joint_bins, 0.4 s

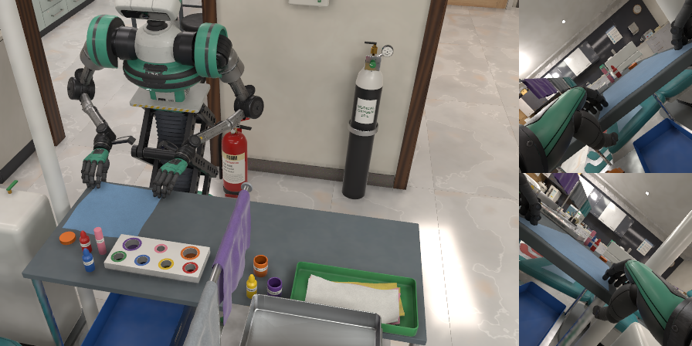R joints -11 37 -32 124 -48 -35 72, 435 -118 -9, 61 11 -78, 77 13 62, 56, tips 15 12 124, 21 83 126, 4 83 126, -13 82 122, -28 84 110. L joints -18 22 -21 123 -39 -25 50, 438 114 -10, 62 -10 -78, -77 15 -63, 56, tips 15 -12 125, 21 -83 125, 4 -83 125, -13 -82 122, -28 -84 109. Torso joints 259. Base. Camera 1762 708 1115, -79 -15 -59, -19 98 1

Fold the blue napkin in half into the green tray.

124 128 129 130 124 128 129 146 128 128 128 128 128 128 129 128 127 128 128 128 128 128 128 122 127 130 131 125 130 129 114 128 128 128 128 128 129 129 129 128 128 128 128 128 128 128 128 128 128 128
